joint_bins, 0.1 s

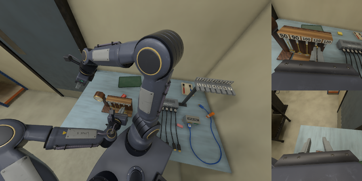R joints -65 13 -65 105 26 41 124, 495 -138 336, 49 41 -77, 63 -78 -1, 40. L joints -22 68 46 132 -157 60 -59, 253 -223 166, 38 -80 -46, -88 -46 7, 2. Torso joints 555. Base. Head -53 53. Camera 18 -60 740, 37 -48 -80, -79 -61 0

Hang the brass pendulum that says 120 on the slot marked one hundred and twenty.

128 128 128 128 128 128 128 94 127 135 128 124 123 129 121 0 128 128 128 128 128 128
